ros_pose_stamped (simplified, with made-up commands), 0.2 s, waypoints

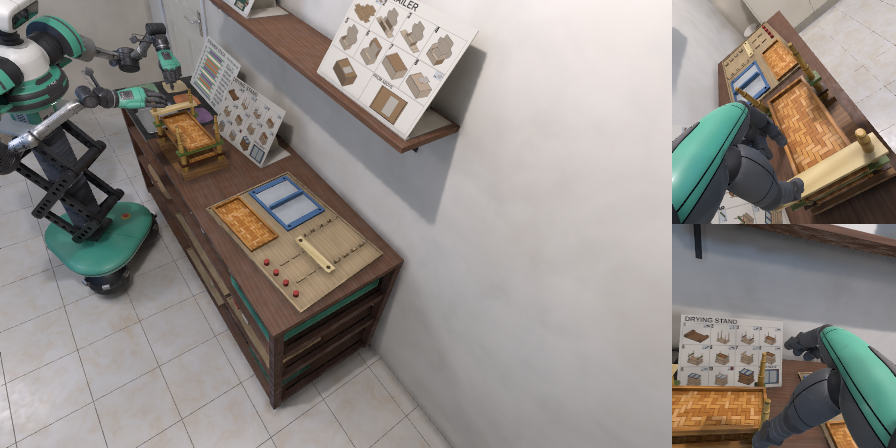R 530 -54 393, 11 63 -77, 84 36 41, 96, tips 15 -12 123, 21 106 124, 4 106 125, -13 107 122, -28 104 102. L 461 245 315, -2 -3 -100, -71 71 0, 27, tips 14 -18 124, 15 -75 126, 6 -43 74, -10 -40 66, -21 -39 60. Base. Camera 1298 -1265 1191, 0 69 -72, 98 12 12
right_pose: {position: {x: 0.5300, y: -0.0540, z: 0.3929}, orientation: {x: -0.467, y: -0.815, z: -0.321, w: 0.119}}
right_gripper: {position: 0.0960}
right_thumb: {thumb_x: 0.0150, thumb_y: -0.0121, thumb_z: 0.1230}
right_index: {index_x: 0.0211, index_y: 0.1057, index_z: 0.1242}
right_middle: {middle_x: 0.0040, middle_y: 0.1064, middle_z: 0.1253}
right_ring: {ring_x: -0.0125, ring_y: 0.1067, ring_z: 0.1216}
right_little: {little_x: -0.0281, little_y: 0.1044, little_z: 0.1022}
left_pose: {position: {x: 0.4610, y: 0.2454, z: 0.3154}, orientation: {x: 0.383, y: -0.923, z: 0.009, w: 0.017}}
left_gripper: {position: 0.0265}
left_thumb: {thumb_x: 0.0145, thumb_y: -0.0179, thumb_z: 0.1241}
left_index: {index_x: 0.0147, index_y: -0.0753, index_z: 0.1256}
left_middle: {middle_x: 0.0064, middle_y: -0.0434, middle_z: 0.0742}
left_ring: {ring_x: -0.0096, ring_y: -0.0403, ring_z: 0.0663}
left_little: {little_x: -0.0209, little_y: -0.0393, little_z: 0.0596}
base: {forward: 0.0000, left: 0.0000, turn_left: 0.000}

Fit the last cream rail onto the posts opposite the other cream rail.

right_pose: {position: {x: 0.5304, y: -0.0548, z: 0.3927}, orientation: {x: -0.467, y: -0.815, z: -0.321, w: 0.120}}
right_thumb: {thumb_x: 0.0149, thumb_y: -0.0120, thumb_z: 0.1231}
right_index: {index_x: 0.0211, index_y: 0.1056, index_z: 0.1243}
right_middle: {middle_x: 0.0039, middle_y: 0.1063, middle_z: 0.1253}
right_ring: {ring_x: -0.0126, ring_y: 0.1067, ring_z: 0.1216}
right_little: {little_x: -0.0282, little_y: 0.1043, little_z: 0.1022}
left_pose: {position: {x: 0.4608, y: 0.2453, z: 0.3159}, orientation: {x: 0.387, y: -0.922, z: 0.006, w: 0.010}}
left_gripper: {position: 0.0275}
left_thumb: {thumb_x: 0.0146, thumb_y: -0.0176, thumb_z: 0.1241}
left_index: {index_x: 0.0146, index_y: -0.0750, index_z: 0.1256}
left_middle: {middle_x: 0.0064, middle_y: -0.0436, middle_z: 0.0738}
left_ring: {ring_x: -0.0096, ring_y: -0.0403, ring_z: 0.0659}
left_little: {little_x: -0.0212, little_y: -0.0391, little_z: 0.0581}
base: {forward: 0.0114, left: -0.0211, turn_left: 0.010}
